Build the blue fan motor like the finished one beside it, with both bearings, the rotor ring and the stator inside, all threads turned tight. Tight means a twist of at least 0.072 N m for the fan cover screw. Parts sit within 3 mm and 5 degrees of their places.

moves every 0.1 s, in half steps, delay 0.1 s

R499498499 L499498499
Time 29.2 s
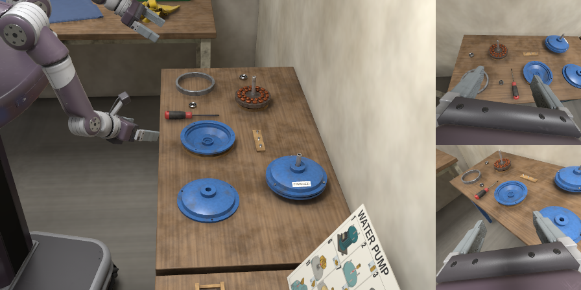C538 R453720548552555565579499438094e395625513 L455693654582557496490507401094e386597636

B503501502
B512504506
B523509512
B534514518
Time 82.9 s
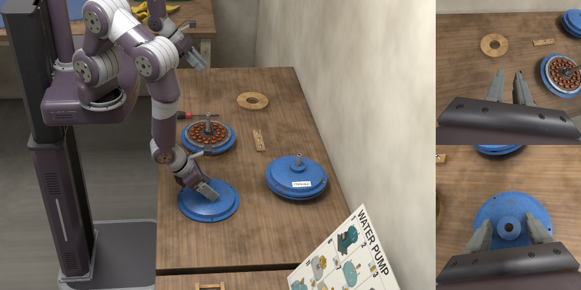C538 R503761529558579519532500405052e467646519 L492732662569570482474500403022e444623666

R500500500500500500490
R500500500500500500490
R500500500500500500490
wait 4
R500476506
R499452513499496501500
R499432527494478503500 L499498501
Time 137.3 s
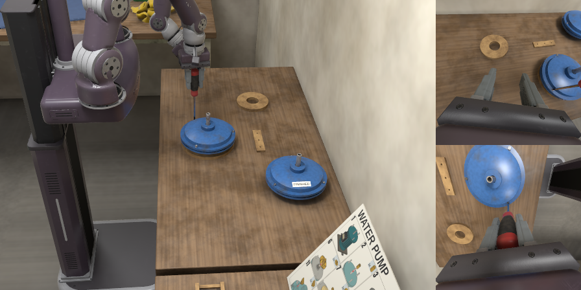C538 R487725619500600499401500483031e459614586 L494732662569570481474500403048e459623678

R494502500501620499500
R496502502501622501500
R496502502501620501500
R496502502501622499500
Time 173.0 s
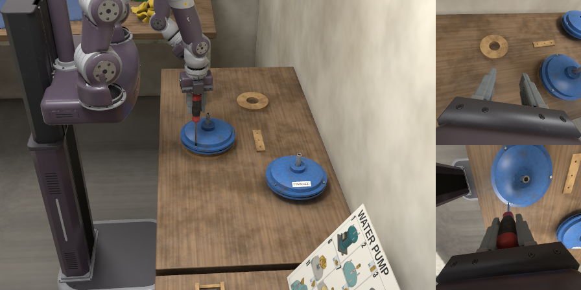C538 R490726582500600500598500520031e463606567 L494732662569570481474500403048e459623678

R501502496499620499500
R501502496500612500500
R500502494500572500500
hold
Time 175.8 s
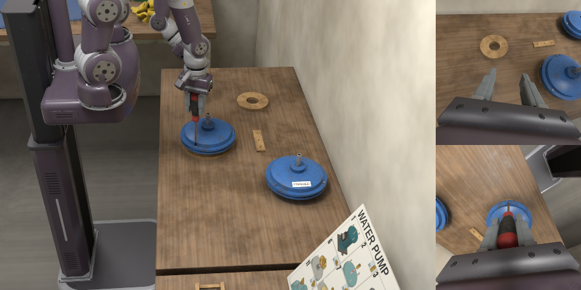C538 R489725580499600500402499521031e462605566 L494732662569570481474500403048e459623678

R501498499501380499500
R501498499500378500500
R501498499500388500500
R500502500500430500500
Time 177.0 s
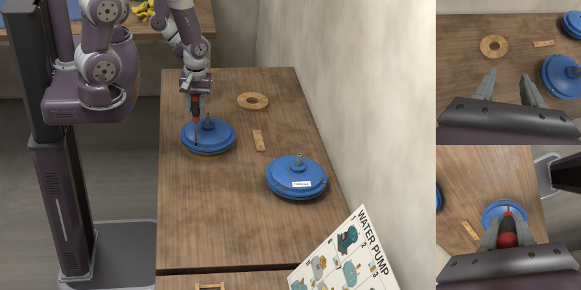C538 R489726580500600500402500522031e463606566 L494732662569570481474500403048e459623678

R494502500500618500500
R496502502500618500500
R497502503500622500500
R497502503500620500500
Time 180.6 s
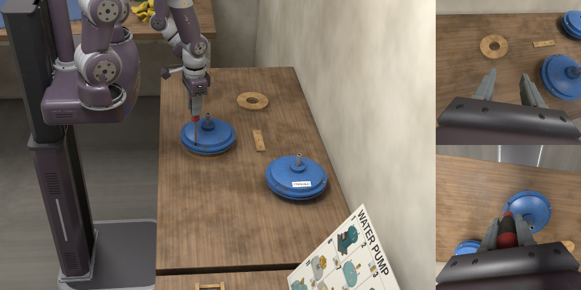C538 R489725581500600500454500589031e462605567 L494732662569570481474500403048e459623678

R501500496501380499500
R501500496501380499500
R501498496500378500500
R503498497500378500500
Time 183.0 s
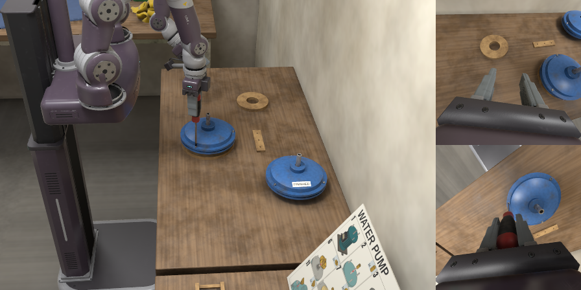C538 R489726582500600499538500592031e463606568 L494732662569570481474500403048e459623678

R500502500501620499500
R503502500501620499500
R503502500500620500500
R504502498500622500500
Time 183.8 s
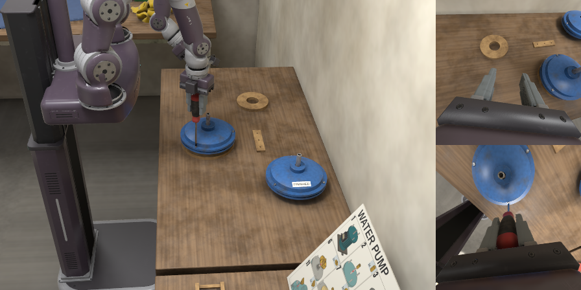C538 R490726582500600500590500456031e464606568 L494732662569570481474500403048e459623678

hold
R498502496500506500500
hold
hold
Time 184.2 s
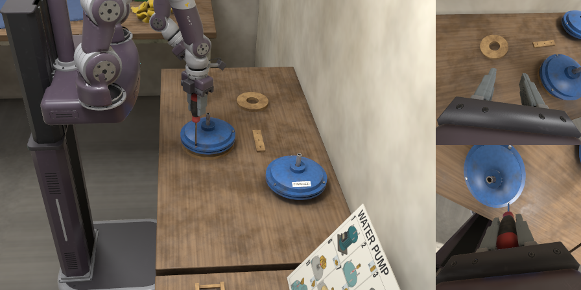C538 R490726582500600500571501430031e464606567 L494732662569570481474500403048e459623678

R499502499499490499500
R497500500499482499500
R499496499500486500500
R500492497500490500500
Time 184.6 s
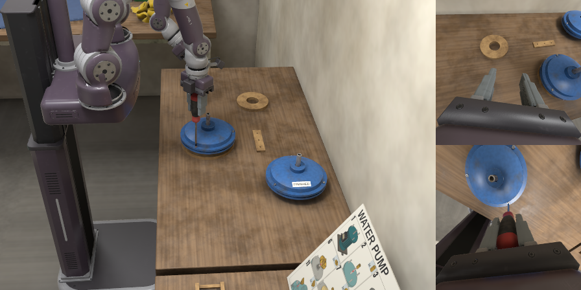C538 R490726582500600500577500436031e464606568 L494732662569570481474500403048e459623678

R499492499500470500500
R496496499501440499500
R494500500501414499500
R494500500500398500500
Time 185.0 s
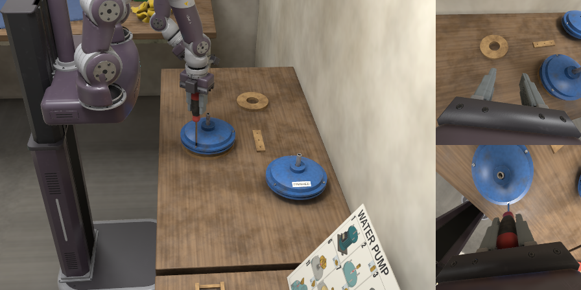C538 R490725582500600500589500455031e463606567 L494732662569570481474500403048e459623678

R494500500501390501500
R494498497501390501500
R494498497500390500500
R494498497500388500500
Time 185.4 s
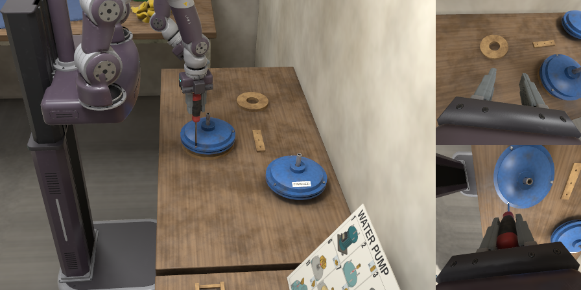C538 R489726582500600500592500540031e463606567 L494732662569570481474500403048e459623678

R494498497501388501500
R496498496501388501500
R497498494500388500500
R497500494500388500500
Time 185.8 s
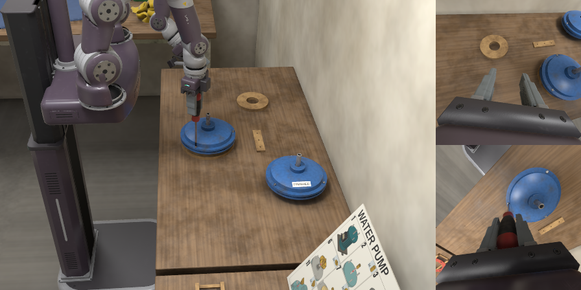C538 R489726582500600500533500594031e463605567 L494732662569570481474500403048e459623678

R497498494500388500500
R497498494501390501500
R498498493501388501500
R500500494501394499500
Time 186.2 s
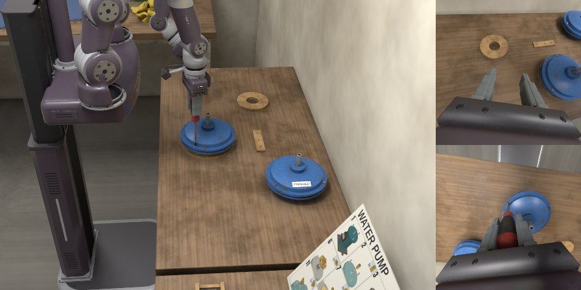C538 R489726581500600500454500589031e462605567 L494732662569570481474500403048e459623678

R498502496500432500500
R497504497500484500500
R497504500500544500500
R496502502500592500500
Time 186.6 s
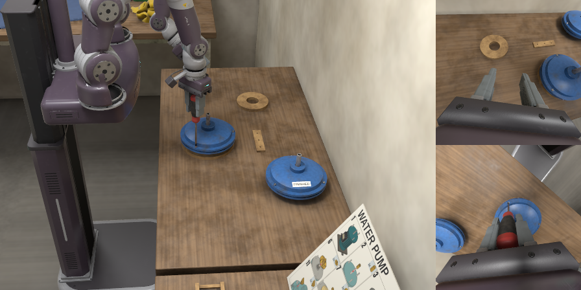C538 R489726581500600500427500568031e463606567 L494732662569570481474500403048e459623678

R496502502500614500500
R497502503500620500500
R499502501501620501500
R503502500499616499500
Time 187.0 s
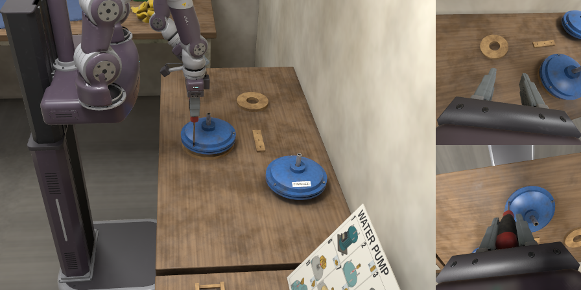C538 R488726582499600500498500600031e463606567 L494732662569570481474500403048e459623678

R506500497497580497500
hold
hold
R501498493
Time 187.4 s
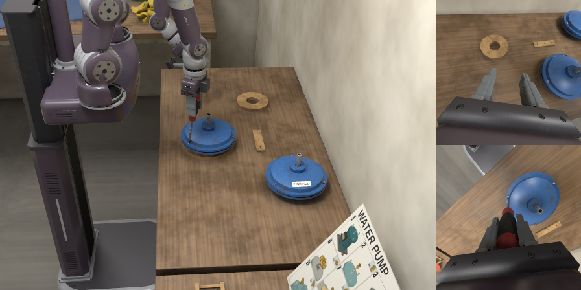C538 R488727583499600502538499592033e463606567 L494732662569570481474500403048e459623678

hold
R500492494496498499500
R498488493497482500500
R500488492497446500500
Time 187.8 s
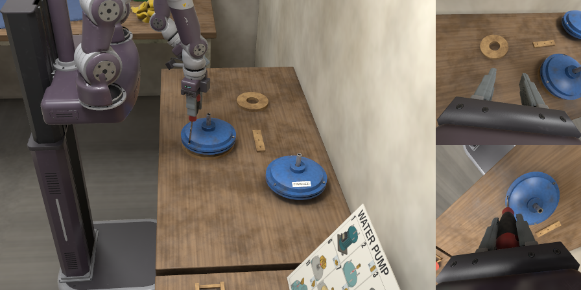C538 R489726583500600501535499594033e463606567 L494732662569570481474500403048e459623678

R497492492500410500500
R497498494501394499500
R498498496500394500500
R498498496500392500500
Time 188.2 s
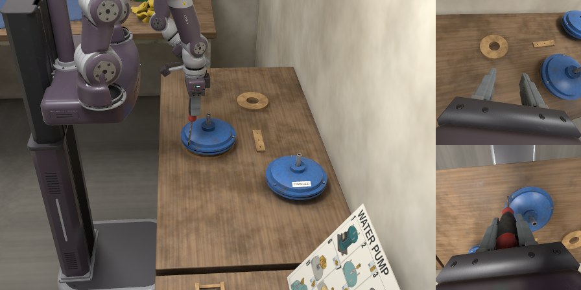C538 R489725581500600500482500598033e462605567 L494732662569570481474500403048e459623678

R500498494500394500500
R500500494500392500500
R501498496501392501500
R501498496501390501500
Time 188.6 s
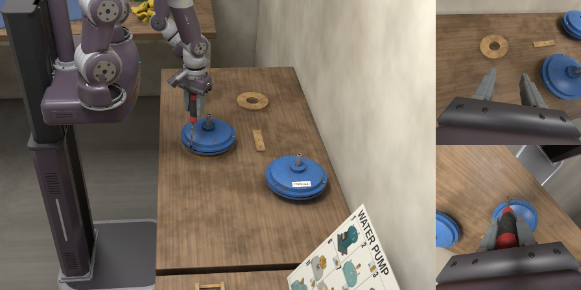C538 R489725580500600500412500547033e462605566 L494732662569570481474500403048e459623678

R503498497501392499500
R501498499501392499500
R501498499500392500500
R501498499500392500500
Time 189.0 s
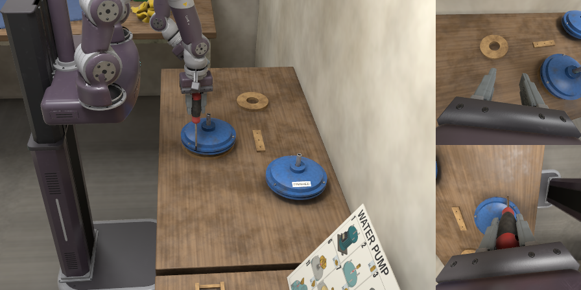C538 R490725580500600500404500470033e463605566 L494732662569570481474500403048e459623678

R503498500500390500500
R501498501501390501500
R500498503501392501500
R499498501503392500500
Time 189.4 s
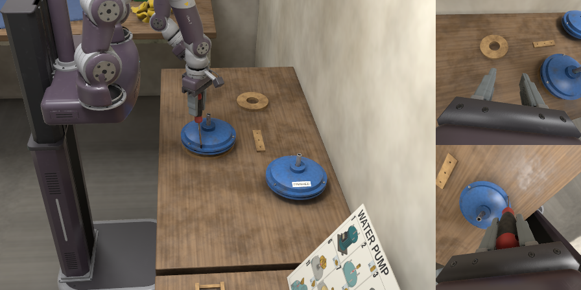C538 R490725581499600500455499411033e463605567 L494732662569570481474500403048e459623678

R499498501501400499500
R499498499501436499500
hold
R499498501503496500500
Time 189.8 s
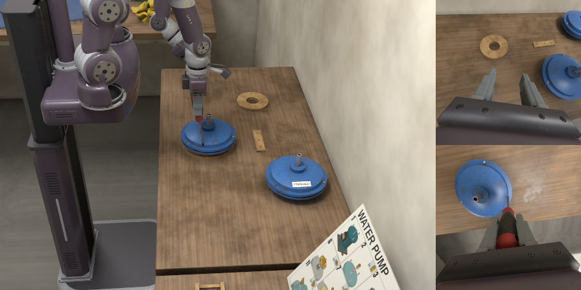C538 R491725581500600499511499401033e463605567 L494732662569570481474500403048e459623678

hold
R497496503
R499484504
R502468507503498500500
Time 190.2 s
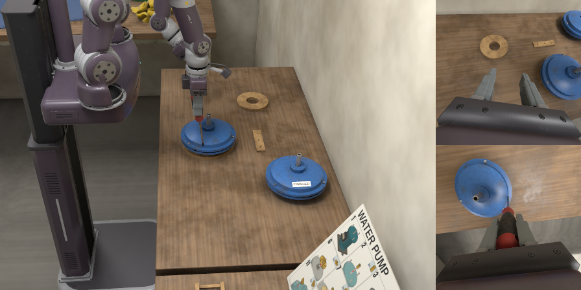C538 R490725581500600499512499401033e463605567 L494732662569570481474500403048e459623678

R505460513503496500500
R506464517500496500500
R506486517500496500500
R503510511
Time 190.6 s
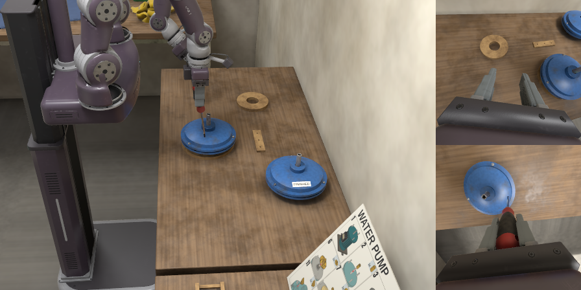C538 R492718584500600500514500401033e459602566 L494732662569570481474500403048e459623678

R503514506
hold
hold
hold
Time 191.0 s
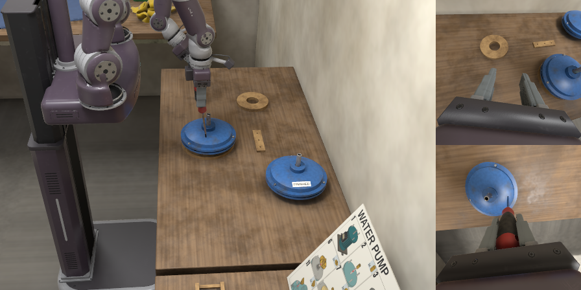C538 R493720586500600500515500401033e461603567 L494732662569570481474500403048e459623678

hold
R497498497503524500500
R496498499503552500500
R496498499504578501500
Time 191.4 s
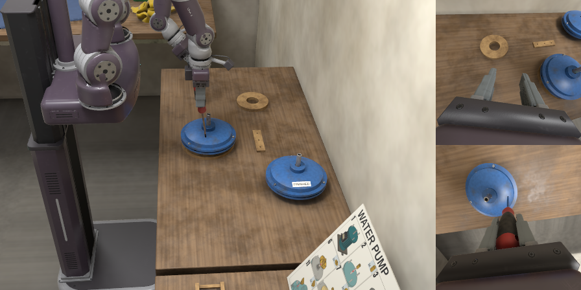C538 R492720586500600500509500400033e461603567 L494732662569570481474500403048e459623678

R494498500506594503500
R496498499506604503500
R497498500507606504500
R496496502506604505500
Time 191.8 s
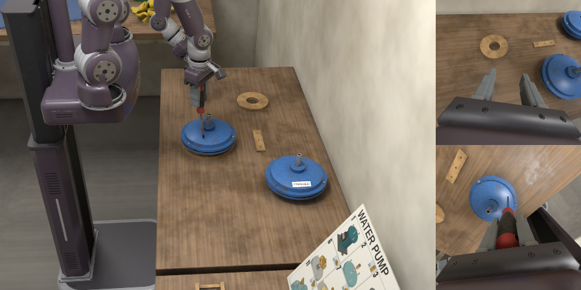C538 R492720586500600505446504416033e461603566 L494732662569570481474500403048e459623678

R494496500504598507500
R496498499504582507500
R497498500506560505500
R497498500503532503500
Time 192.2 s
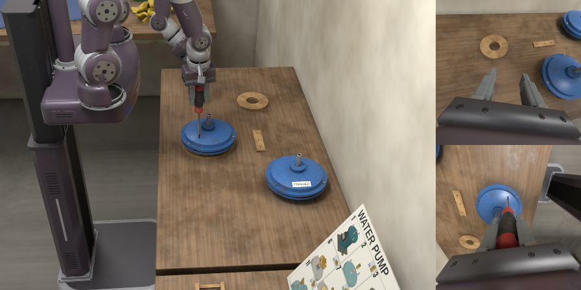C538 R491720586500600509404503471033e461602565 L494732662569570481474500403048e459623678

R497498497
hold
R499498499500500500500
hold
hold
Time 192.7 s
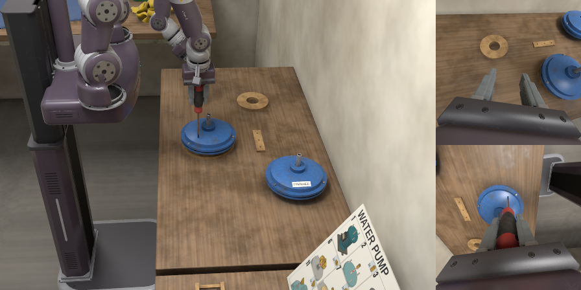C538 R491720586500599510401501485033e461602565 L494732662569570481474500403048e459623678

R482506499
R467514499
R462518500
R466518501
R477520501
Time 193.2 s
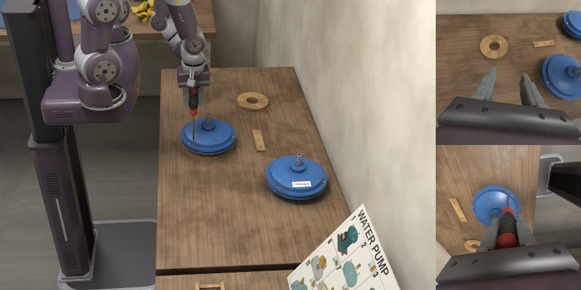C538 R486722586500599510401501485033e460603566 L494732662569570481474500403048e459623678

R490516499
R497510497
hold
hold
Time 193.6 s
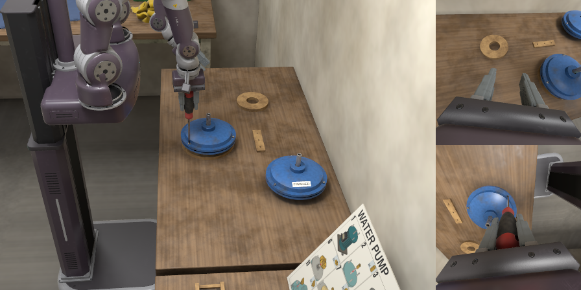C538 R484726587500599511401501485033e460605567 L494732662569570481474500403048e459623678

hold
R499502499
R499504499
hold
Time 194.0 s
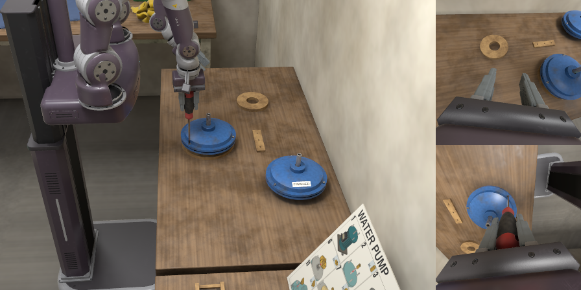C538 R484726587500599510401501485033e460605567 L494732662569570481474500403048e459623678

hold
R500504497500530500500
R501504499500558500500
R503504497500570500500
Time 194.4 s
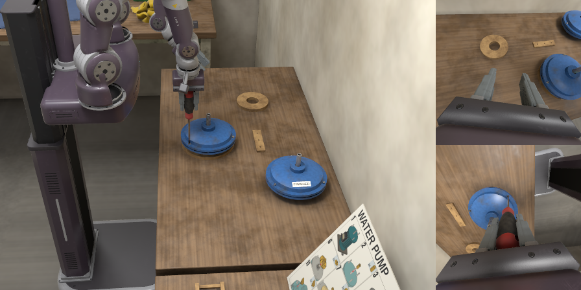C538 R484726587501599511400502499033e461605567 L494732662569570481474500403048e459623678

R503504497500566500500
R500502497500544500500
hold
R499502499
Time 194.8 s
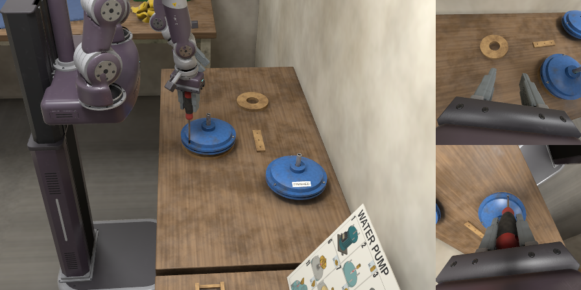C538 R484726587505599509406502535033e462604569 L494732662569570481474500403048e459623678

hold
R500502497500504500500
R500502497500530500500
R501502496500554500500
R505502494499562499500
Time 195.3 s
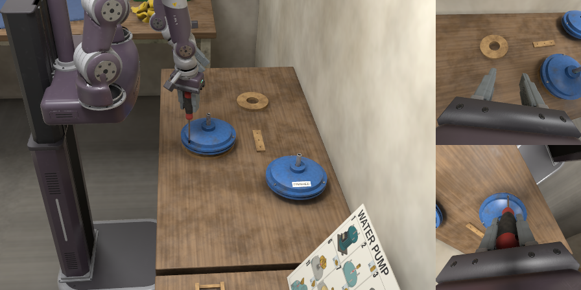C538 R484726587505599509409500542033e462603569 L494732662569570481474500403048e459623678

R508502491496556493500
R511502491498550490500
R508504491498538490500
R507504493500522492500
